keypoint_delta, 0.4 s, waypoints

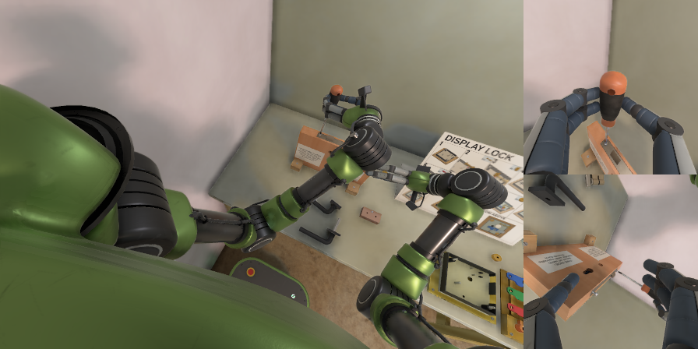R 356 593 329, -78 41 47, -56 -79 -24, 90, tips 0 -54 145, 12 53 147, -12 53 146. L 216 451 496, -35 30 89, 93 0 36, 25, tips 0 22 144, 12 -21 146, -12 -21 146. Base. Camera 825, 0 88 48, 100 0 0

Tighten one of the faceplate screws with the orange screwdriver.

R499498500499499498502507502t500500500i500500500m500501500 L479509495528501501552501522t500471486i500524489m500524490 B500500500
